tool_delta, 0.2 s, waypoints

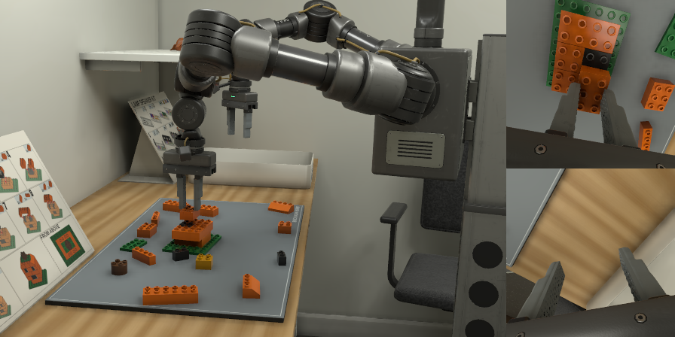R -36 266 1823, 0 100 0, -65 0 76, 61. L -135 365 1360, 0 100 0, -97 0 25, 24. Base. Camera 1242, 0 20 98, 100 -2 0

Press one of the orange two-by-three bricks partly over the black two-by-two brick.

R500500500 L501500505499501500476 B500500500
